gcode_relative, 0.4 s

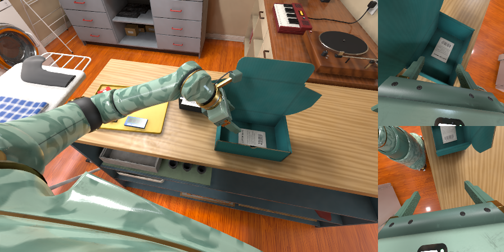R 475 -312 1086, -5 22 -97, 98 20 0, 110. L 471 14 964, 29 -59 -76, -90 -44 0, 78. Base. Head 22 56. Camera 125 27 1384, 52 21 -83, 38 -93 0

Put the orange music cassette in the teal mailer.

T2 G91 G1 X-14.8 Y93.6 Z0.1 A0.6 B0.7 C14.6 S78.2
